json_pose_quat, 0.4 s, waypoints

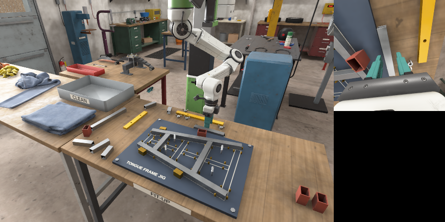R 506 265 59, 0 0 -100, -100 1 0, 40. Base. Camera 1398 492 658, -76 -42 -50, -47 88 -1
{"arm": {"position": [0.506, 0.265, 0.059], "rotation": [0.000, 0.704, -0.710, 0.002], "gripper": 0.040}, "base": [0.000, 0.000, 0.000]}

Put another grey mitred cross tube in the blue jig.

{"arm": {"position": [0.512, 0.274, 0.029], "rotation": [-0.002, 0.704, -0.710, 0.002]}}
